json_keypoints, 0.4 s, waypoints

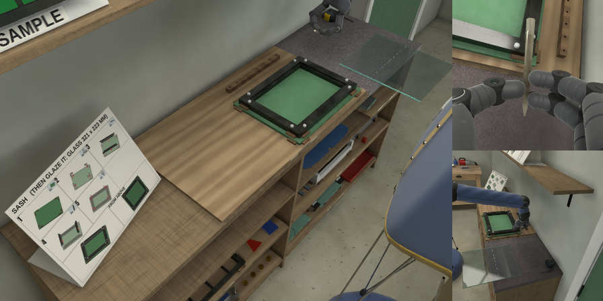R 709 -741 137, 24 53 -81, 97 -7 24, 2, tips 0 -14 158, 15 10 160, -15 10 160. Base. Camera 163 823 1124, 37 -58 -73, -84 -54 0
{"arm": {"points": [680.5, -804.3, 234.2, 698.3, -739.9, 133.9, 719.4, -741.4, 139.1], "thumb": [0.0, -13.9, 158.4], "index": [15.2, 10.2, 160.3], "middle": [-15.2, 10.3, 160.1]}, "base": [0.0, 0.0, 0.000]}

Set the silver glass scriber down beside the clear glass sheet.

{"arm": {"points": [667.0, -825.0, 224.2, 677.0, -779.8, 113.0, 692.2, -769.2, 120.5], "thumb": [0.0, -8.3, 155.3], "index": [15.2, 6.0, 157.6], "middle": [-15.2, 6.0, 157.5]}}
